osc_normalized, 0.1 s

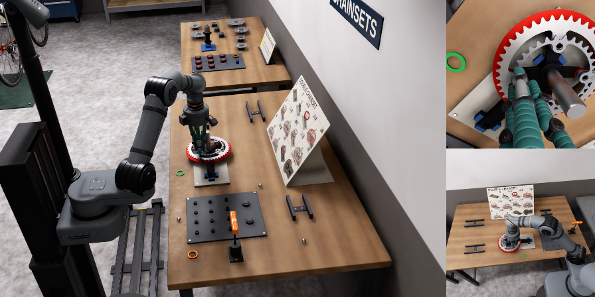R 419 375 64, 0 1 -100, 1 100 1, 19. Base. Camera 449 -1100 1070, 4 82 -57, 100 -8 -5

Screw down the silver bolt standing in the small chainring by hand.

[-0.001, 0.002, 0.002, 0.002, 0.000, 0.168, 0.70, 0.000, 0.000, 0.000]
